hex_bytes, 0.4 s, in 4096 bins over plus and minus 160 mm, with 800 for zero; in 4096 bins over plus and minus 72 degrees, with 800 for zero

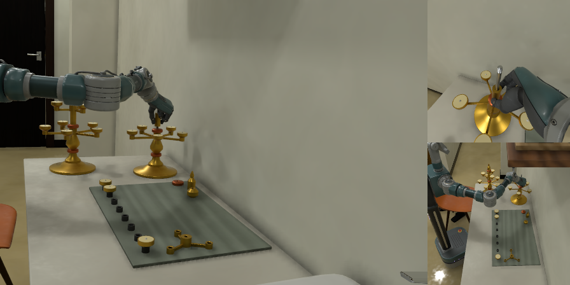R -189 291 1714, -19 87 46, 92 0 38, 8, tips 15 29 124, 16 60 125, 7 45 63, -10 43 56, -22 42 51. Base. Camera 495, 1 20 98, 100 -7 0

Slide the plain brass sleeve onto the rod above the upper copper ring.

7C0807869800800800FFF800800800800800800800800800800800800800800800800800800
